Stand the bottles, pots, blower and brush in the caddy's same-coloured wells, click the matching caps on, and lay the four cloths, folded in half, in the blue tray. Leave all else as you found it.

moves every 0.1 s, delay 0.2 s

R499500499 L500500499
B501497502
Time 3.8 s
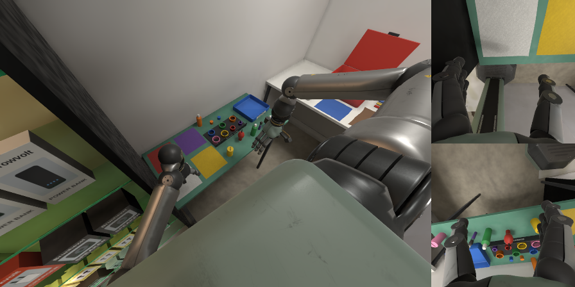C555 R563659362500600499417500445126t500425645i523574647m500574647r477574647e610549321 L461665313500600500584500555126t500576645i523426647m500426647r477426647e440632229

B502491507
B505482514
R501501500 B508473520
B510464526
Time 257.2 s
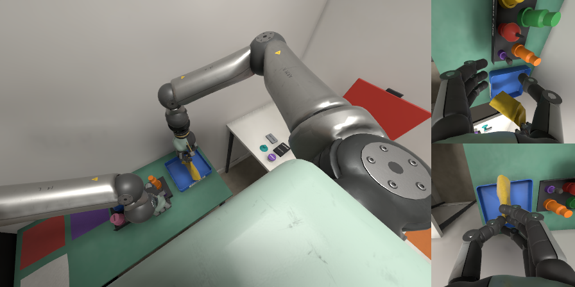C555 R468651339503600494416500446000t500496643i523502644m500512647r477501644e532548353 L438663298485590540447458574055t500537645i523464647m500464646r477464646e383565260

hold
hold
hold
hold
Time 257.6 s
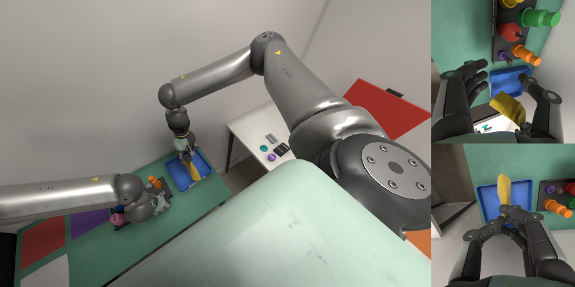C555 R468651339503600494416500446000t500496643i523502644m500512647r477501644e532548353 L438663298485590540447458574055t500537645i523464647m500464646r477464646e383565260

hold
hold
hold
hold
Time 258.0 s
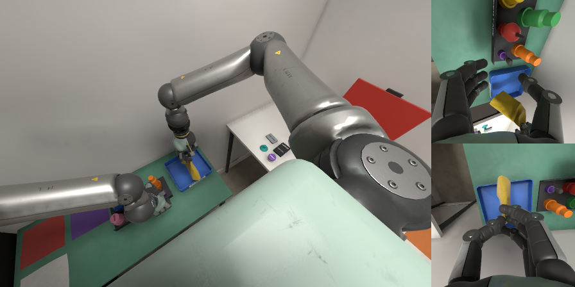C555 R468651339503600494416500446000t500496643i523502644m500512647r477501644e532548353 L438663298485590540447458574055t500537645i523464647m500464646r477464646e383565260

hold
hold
hold
hold
hold
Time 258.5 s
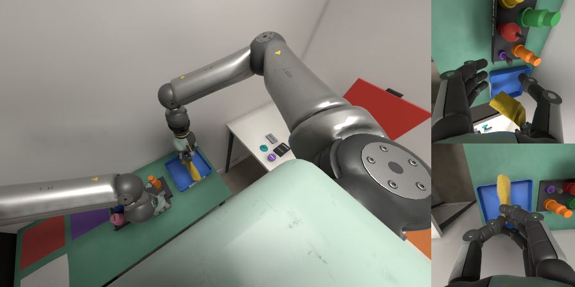C555 R468651339503600494416500445000t500496643i523502644m500512647r477501644e532548353 L438663298485590540447458574055t500537645i523464647m500464646r477464646e383565260

hold
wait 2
R500499499503500501500
R500500499506500503500
R500500499509500506500
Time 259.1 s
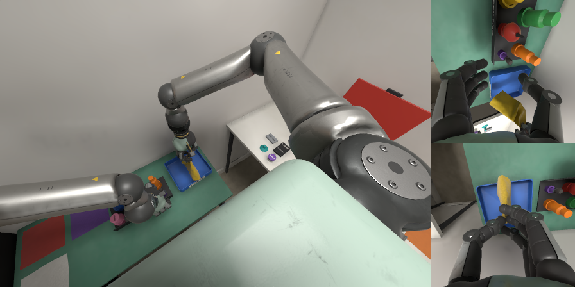C555 R468651339503600495416500446000t500496643i523502644m500512647r477501644e532548353 L438663298485590540447458574055t500537645i523464647m500464646r477464646e383565260

R500499500511500508500
R499499500512500508500
R499500500513500508500
R499500499513500508500
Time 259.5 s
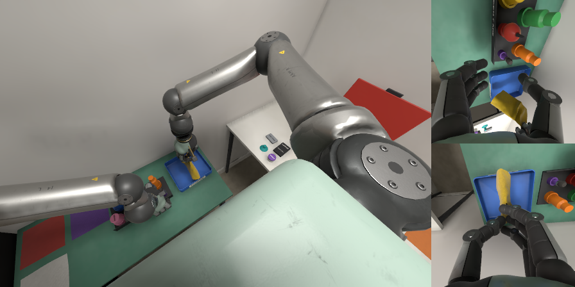C555 R468651340494599509416500445000t500496643i523502644m500512647r477501644e535548353 L438663298485590540447458574055t500537645i523464647m500464646r477464646e383565260

R499500499512500509500
R499500499512500509500
R499501499513500508500
R499501500513500508500e494505499
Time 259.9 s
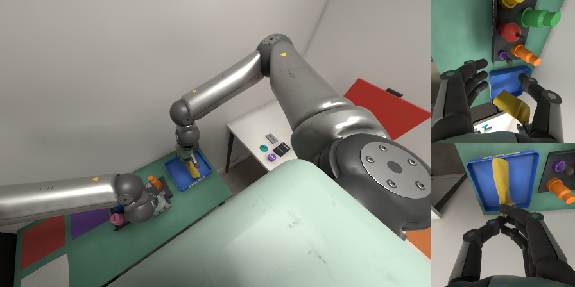C555 R467651341482594527416499445000t500496643i523502644m500512647r477501644e537550354 L438663298485590540447458574055t500537645i523464647m500464646r477464646e383565260

R499500500513500508500
R499500500513500508500
R499501499513500509500
R499500500513500509500
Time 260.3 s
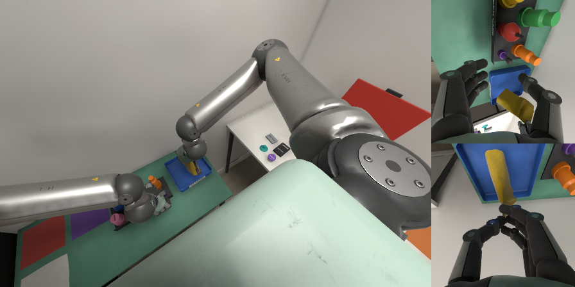C555 R466652341471585545416500445000t500496643i523502644m500512647r477501644e535552353 L438664298485590540447458574055t500537645i523464647m500464646r477464646e383565260

R499500500513500508500
R499501500513500508500
R499501499513500508500
R499500499512500508500
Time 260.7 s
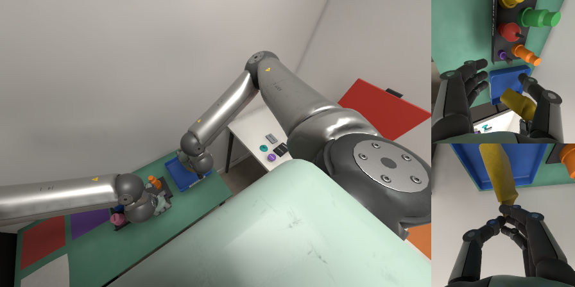C555 R465652342461570560416500445000t500496643i523502644m500512647r477501644e531559352 L438664298485590540447458574055t500537645i523464647m500464646r477464646e383565260

R499500499511501508500e503524495
R500500499509501506500
R500500498507500504500
R499498498
